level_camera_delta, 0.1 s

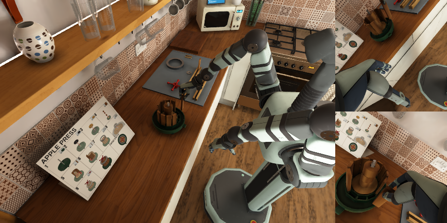R 81 772 788, -18 94 -28, -89 -3 46, 1, tips 13 29 104, 14 47 106, 6 38 53, -9 36 47. L 255 781 443, 39 92 -7, 78 -37 -51, 81, tips 13 10 103, 18 -89 104, 3 -89 105, -11 -90 102. Base. Camera 941, -1 75 66, 100 1 0

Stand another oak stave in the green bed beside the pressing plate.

R494500449500500500499t501509497i501490497m500500500r500500500 L500500499500500500500 B500500500
